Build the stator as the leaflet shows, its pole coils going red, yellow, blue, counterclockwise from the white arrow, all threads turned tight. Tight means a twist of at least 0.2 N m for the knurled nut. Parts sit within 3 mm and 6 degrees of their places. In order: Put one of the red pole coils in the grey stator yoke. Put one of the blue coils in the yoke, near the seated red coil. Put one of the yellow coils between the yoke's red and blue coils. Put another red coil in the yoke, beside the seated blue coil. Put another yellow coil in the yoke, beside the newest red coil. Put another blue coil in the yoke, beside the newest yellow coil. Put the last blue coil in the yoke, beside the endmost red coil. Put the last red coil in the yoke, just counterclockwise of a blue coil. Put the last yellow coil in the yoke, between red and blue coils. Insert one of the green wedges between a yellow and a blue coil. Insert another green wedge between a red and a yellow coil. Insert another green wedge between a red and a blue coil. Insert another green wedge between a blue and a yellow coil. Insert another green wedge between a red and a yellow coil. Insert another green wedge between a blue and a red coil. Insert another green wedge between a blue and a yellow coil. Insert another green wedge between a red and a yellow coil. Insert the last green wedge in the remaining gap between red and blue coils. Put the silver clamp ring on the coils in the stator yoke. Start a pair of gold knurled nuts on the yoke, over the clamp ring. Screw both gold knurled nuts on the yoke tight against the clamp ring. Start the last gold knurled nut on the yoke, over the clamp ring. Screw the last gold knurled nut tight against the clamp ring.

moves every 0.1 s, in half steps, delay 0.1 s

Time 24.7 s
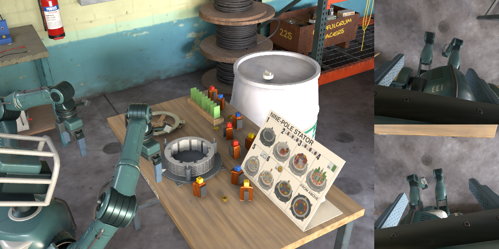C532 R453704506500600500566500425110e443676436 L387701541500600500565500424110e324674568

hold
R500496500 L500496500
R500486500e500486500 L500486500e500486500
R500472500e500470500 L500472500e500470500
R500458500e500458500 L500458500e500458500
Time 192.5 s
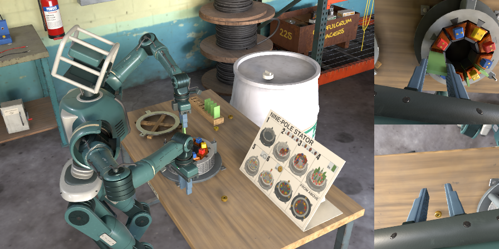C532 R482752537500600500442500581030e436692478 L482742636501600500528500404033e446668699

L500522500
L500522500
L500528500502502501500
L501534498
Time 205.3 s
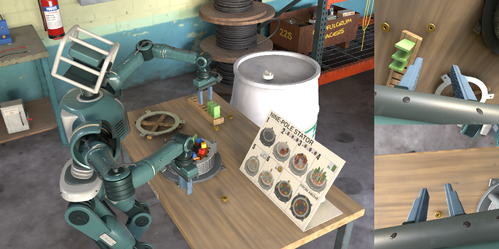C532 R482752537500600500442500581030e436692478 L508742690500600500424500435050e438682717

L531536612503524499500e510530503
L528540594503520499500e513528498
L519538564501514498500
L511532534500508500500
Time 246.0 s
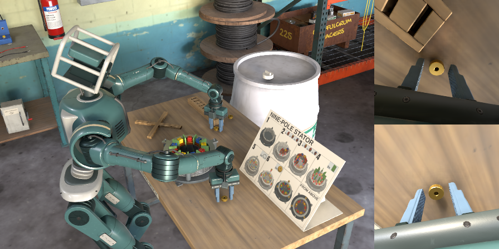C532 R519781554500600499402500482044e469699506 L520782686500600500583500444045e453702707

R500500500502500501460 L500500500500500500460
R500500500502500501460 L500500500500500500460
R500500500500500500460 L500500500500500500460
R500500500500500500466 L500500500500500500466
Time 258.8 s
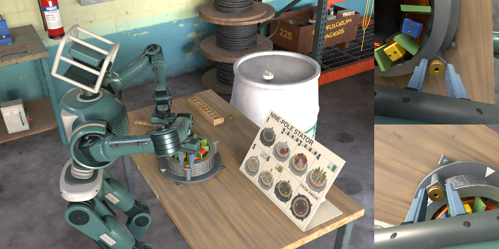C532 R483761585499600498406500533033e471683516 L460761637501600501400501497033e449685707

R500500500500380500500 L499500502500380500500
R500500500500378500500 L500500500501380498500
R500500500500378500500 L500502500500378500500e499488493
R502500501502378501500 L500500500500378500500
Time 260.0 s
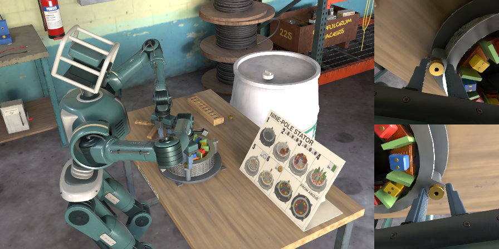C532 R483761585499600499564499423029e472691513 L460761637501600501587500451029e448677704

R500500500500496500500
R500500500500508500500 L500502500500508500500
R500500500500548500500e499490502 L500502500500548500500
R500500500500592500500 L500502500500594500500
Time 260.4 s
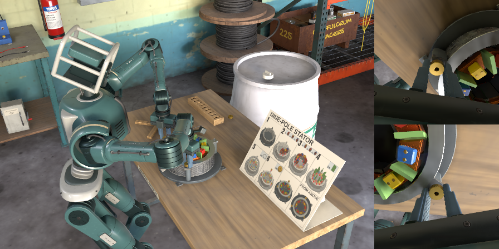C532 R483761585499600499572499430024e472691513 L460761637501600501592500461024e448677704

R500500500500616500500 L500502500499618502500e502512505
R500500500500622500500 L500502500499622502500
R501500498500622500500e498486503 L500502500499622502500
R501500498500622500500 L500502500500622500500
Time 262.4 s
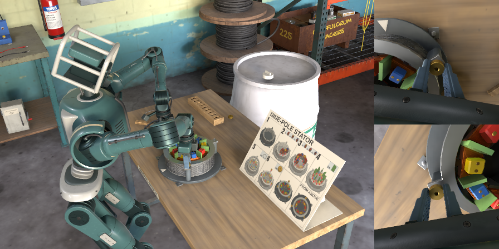C532 R484761585500600499519501598024e469676519 L460761637501600501481499598024e449689708

R493500501499620502500 L499502497500622500500
R495500502499614502500 L499502497500614500500e503504499
R495500502499574502500 L499502497500574500500
L499502497500530500500
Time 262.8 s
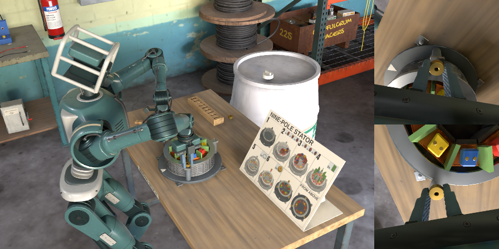C532 R484761585500600498591501541024e468671522 L460761637501600501570499571024e449690709

R495500502501504503500
hold
R494500503501500503510 L499502497500500500510
R494500503501498503509 L499502497500500500509
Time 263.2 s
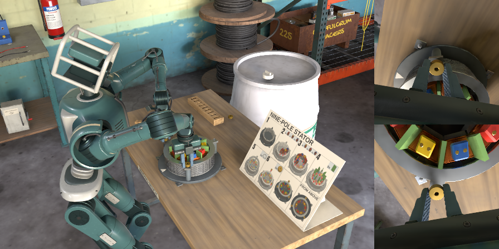C532 R484761585500600498596501528024e468670522 L460761637501600502579499561024e449690709

L500500500500498500500
hold
R501502498500492500500 L500500500500492500500
R501500498500452500500 L500500500500452500500
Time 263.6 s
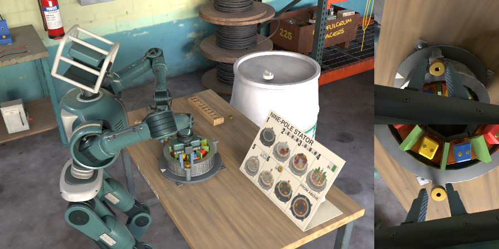C532 R483761586499600499596502529033e468670522 L460761637501600501579499562033e449690708

R500500500500408500500 L500500500500408500500e498492499
R500500500500384500500 L500500500500382500500
R500500500502380501500 L500500500500378500500
R499500497502378501500e505518487 L500500500501378498500e499492497
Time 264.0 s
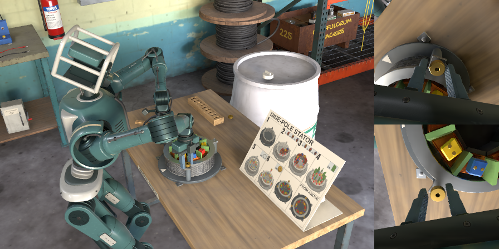C532 R483761585499600498575502567033e469674520 L460761637500600501545499589033e449689708

R501500498500378500500 L500500500501378498500
R500500500501378498500 L500500500500378500500e498490499
R500500500502380501500 L500500500500378500500
R501500498502378501500 L502500501500378500500
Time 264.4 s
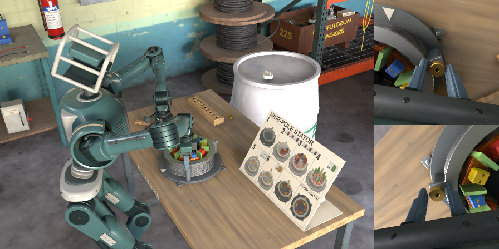C532 R483761585499600498486502599033e470678518 L460761637500600501451499587033e449688708

R501500498500378500500 L500500500500380500500e498488495
R500500500500378500500 L499500502500380500500
R500500500500380500500e503512495 L500500500501378498500
R503500499502380501500 L500500500500378500500
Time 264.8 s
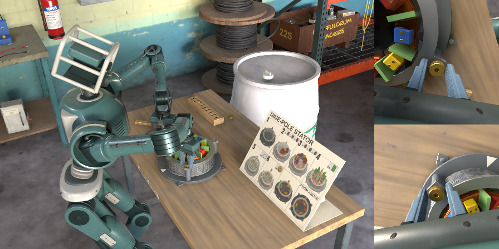C532 R483761585499600498415500552033e471682516 L460761637500600501402500519033e449686708

R502502501502378501500 L500500500500378500500
R500502500500378500500 L500500500500378500500e498488495
R500500500500378500500 L500500500500378500500
R500498500500378500500e501508498 L500500500500378500500
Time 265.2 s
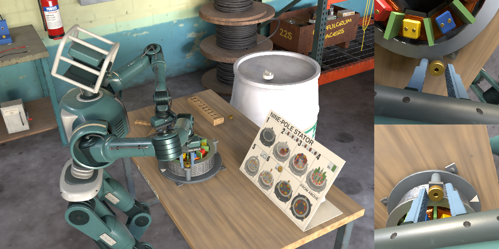C532 R483761585499600499405499469033e471686515 L460761637501600501423501437033e449684707

R502500501502380501500 L500500500500378500500
R502500501502380501500 L500500500500380500500e499484490
R500502500500378500500 L500500500500378500500
R500500500500378500500 L500500500500378500500
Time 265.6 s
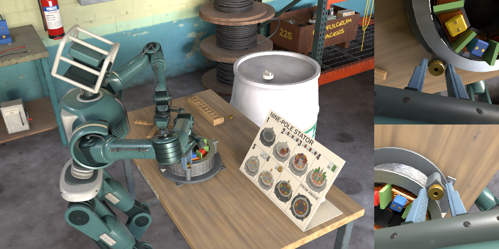C532 R483761585499600499462499407033e471688514 L460761637501600501499501400033e448681706

R499500502500378500500e502508501 L500500500500378500500
R500500500500378500500 L500500500501378498500
R500500500500386500467 L500500500501386498467e498482492
R500500500500428500500 L500500500500428500500
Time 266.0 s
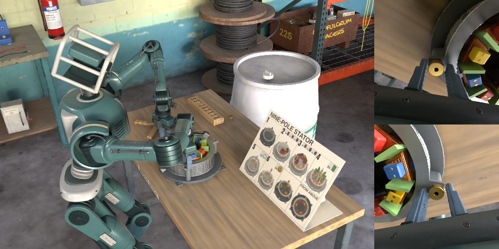C532 R483761586499600499547499412033e472690513 L460761637501600501576500435033e448679705

R500500500500472500500 L500500500500472500500
hold
R500500500500508500500 L500500500500508500500
R500500500500548500500 L500500500500548500500
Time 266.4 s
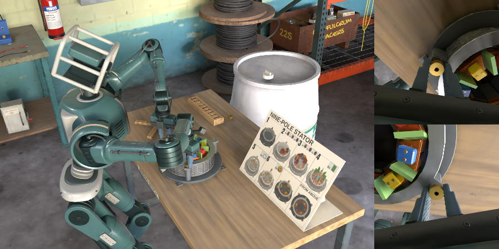C532 R483761585499600499573500432024e472691513 L460761637501600501593500463024e448677704

R500500500500592500500e500490504 L500500500500592500500
R500500500500616500500 L500500500499618502500
R501500498500622500500e498486503 L500500500499622502500e502512505
R501500498500622500500 L500500500499622502500
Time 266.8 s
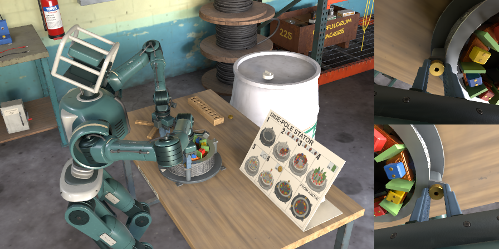C532 R483761586499600499527499404024e472690514 L460761637501600501560501420024e448680705

R501500498498622499500 L500500500500622500500
R499500497497622501500e498486503 L500500500500622500500e501510503
R499500497500622500500 L500500500500622500500
R500500496497622501500e497484505 L501500498499622502500
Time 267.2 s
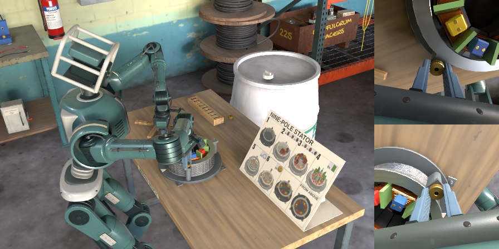C532 R483761586499600499453499412024e472688514 L460761637501600501488501401024e448682706

R498500495497622501500 L501500498499622502500e501510503
R498500495497622501500 L501500498500620500500
R497500496497622501500e498484503 L501500498500622500500
R496500495497622501500 L501500498500622500500
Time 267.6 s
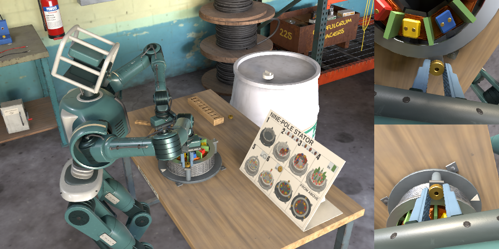C532 R483761586499600499400499490024e471685515 L460761637501600501411501455024e449684707

R496502495497622501500e496480507 L501500498499622502500e502508501
R496502495497620501500 L501500498499622502500
R495502497499620502500 L501500498500622500500
R493502496499622502500e497480510 L501500498500622500500e503508499
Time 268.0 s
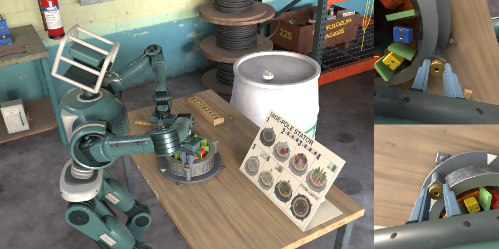C532 R484761586500600499429500570024e470681516 L460761637501600501408500540024e449686708

R492502498499622502500e496476511 L499500497500622500500
R492502498499622502500e496478511 L499500497500622500500
R494502499499622502500e496480511 L499500497500622500500
R493502501499620502500 L499500497499622502500
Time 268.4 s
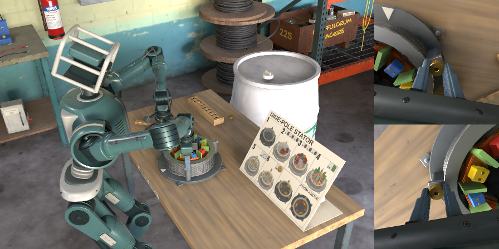C532 R484761585500600499497501600024e470677518 L460761637501600501461499592024e449688708

R493502501499620502500 L499500497499622502500
R493502501499622502500e495476518 L499500497500622500500e504504497
R492502502499614502500 L499500497500614500500
R494502503501572503500 L499500497500572500500
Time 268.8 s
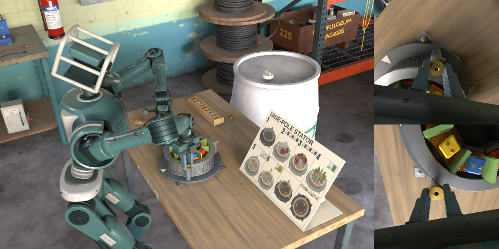C532 R484761585500600499582501558024e468673520 L460761637500600501555499584024e449690709

R494502503501528503500 L499500497500528500500
hold
hold
R494502503501498503510 L499500497500500500510
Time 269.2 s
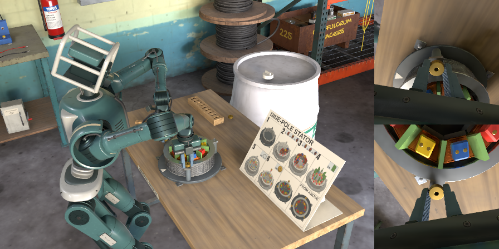C532 R484761585500600498596500528024e468671522 L460761637501600502579499562024e449690709

R494502503501498503509 L499500497500500500509
hold
hold
R500500500500492500500 L500500500500492500500
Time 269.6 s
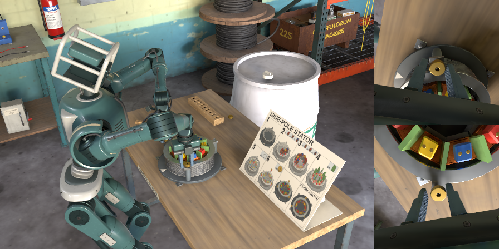C532 R483761585499600499596501529033e468671522 L460761637501600502579499562033e450690708

R500498500500452500500 L500500500500452500500
R500498500500408500500 L500500500500408500500e498490499
R501500498500384500500 L500500500500384500500
R501502498502380501500 L500500500500378500500
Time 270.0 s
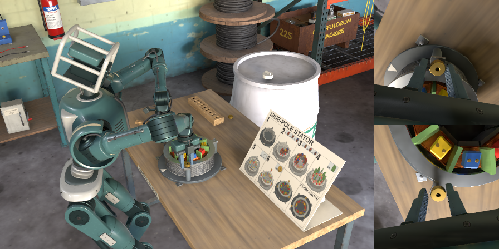C532 R483761586499600498581502558033e469673521 L460761637500600501555499584033e450690708

R501500498502378501500e504518489 L500500500500378500500e498492499
R501500498500378500500 L500500500501378498500
R500500500501378498500 L500500500501378498500
R498502499500378500500 L499500502500378500500e497490496
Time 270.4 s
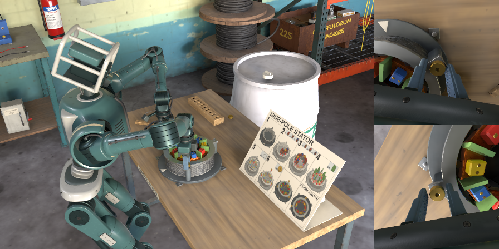C532 R483761585499600498508502600033e470677518 L460761637500600501471499596033e449688708

R500500500502378501500 L501500503500378500500
R501500498502380501500 L502500501501378498500
R501500498502380501500e501512494 L500500500500378500500
R501500498500378500500 L500500500500378500500
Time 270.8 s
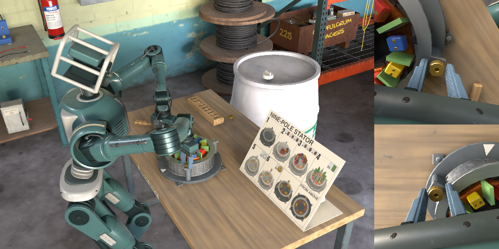C532 R483761585499600499429500570033e471682516 L460761637501600501408500539033e449686708

R502500501500378500500 L500500500500378500500e498486495
R502500501500378500500 L500500500500378500500
R501500498502378501500 L500500500500378500500
R500500500502380501500 L500500500500380500500e499488493
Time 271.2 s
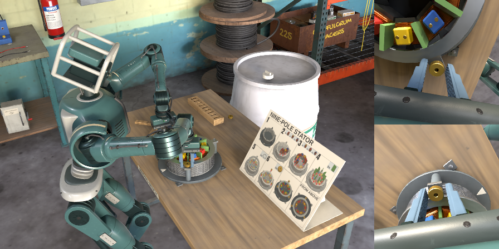C532 R483761585499600498400499501033e471685515 L460761637501600501406501465033e449684707

R500500500500380500500 L500500500500380500500
R500500500500378500500e503510499 L500498500501378498500
R500500500500378500500 L499500502500378500500
R502500501502378501500 L500500500500378500500
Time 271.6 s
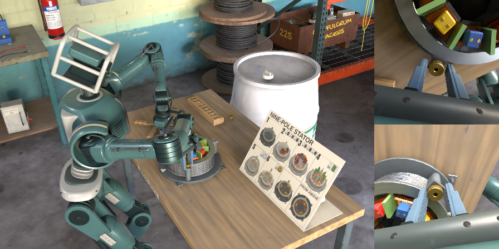C532 R483761585499600498443498418033e472688514 L460761637501600501477501403033e448682706

R499500502502378501500e501508498 L500500500500378500500e498486492
R500500500500378500500 L500500500500378500500
R500500500500378500500 L500500500500378500500
R500502500500388500467 L500500500500386500467e498488495
